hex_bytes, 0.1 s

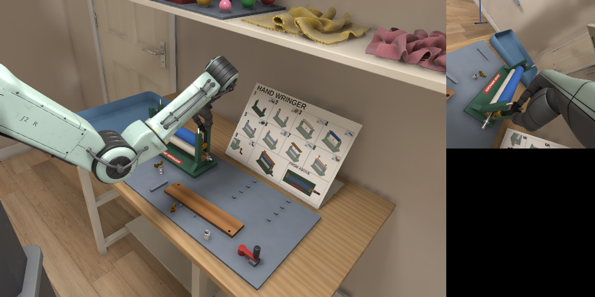R -34 513 893, 23 95 23, -71 1 70, 8, tips 19 36 149, 21 74 150, 8 54 76, -14 51 68. Base. Camera 713, 3 56 83, 100 -6 0

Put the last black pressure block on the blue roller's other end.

80B80281680081A81EFFF800800800800800800800800800800800800800800800
